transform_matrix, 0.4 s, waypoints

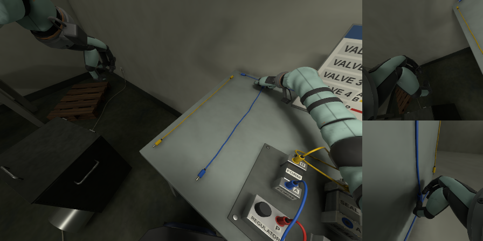R 825 -319 8, 64 -34 -69, 47 88 0, 12, tips 14 22 91, 15 57 92, 5 37 62. L 496 260 220, 0 7 -100, -100 0 0, 12, tips 14 -22 91, 15 -57 92, 6 -37 62. Base. Head 9 33. Camera 223 14 382, 65 12 -75, 14 -99 -4
right matrix: -0.603 0.473 0.642 0.825 0.325 0.881 -0.344 -0.319 -0.728 0.001 -0.685 0.008; gripper: 0.012; thumb: 0.014 0.022 0.091; index: 0.015 0.057 0.092; middle: 0.005 0.037 0.062
left matrix: -0.004 -1.000 -0.004 0.496 -0.998 0.003 0.068 0.260 -0.068 0.004 -0.998 0.220; gripper: 0.012; thumb: 0.014 -0.022 0.091; index: 0.015 -0.057 0.092; middle: 0.006 -0.037 0.062
base: 0.000 0.000 0.000
head: 0.149 0.581

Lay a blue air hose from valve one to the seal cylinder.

right matrix: -0.604 0.473 0.641 0.825 0.325 0.881 -0.344 -0.319 -0.728 0.001 -0.686 0.000
left gripper: 0.013; middle: 0.006 -0.036 0.062
